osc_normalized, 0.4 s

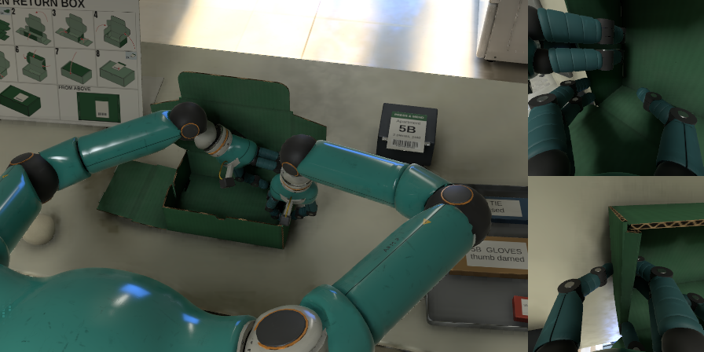R 536 -117 28, 19 16 -97, -6 99 15, 3, tips 0 -10 145, 12 10 147, -12 10 145. L 587 -76 67, 18 -63 -76, 10 78 -62, 62, tips 0 39 145, 12 -43 146, -12 -38 146. Base. Camera -245 -333 1061, 63 21 -75, 25 -97 -6

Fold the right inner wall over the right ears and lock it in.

[0.000, 0.000, 0.000, 0.000, 0.000, 0.000, 1.00, 0.000, 0.000, 0.000, 0.000, 0.000, 0.000, 0.000, 0.000, 0.000, 0.000, 0.015, -0.041, 0.000, 0.000, 0.000, 0.20, 0.000, 0.000, 0.000, 0.000, 0.032, 0.003, 0.000, 0.000, 0.000, 0.000, 0.000, 0.000]
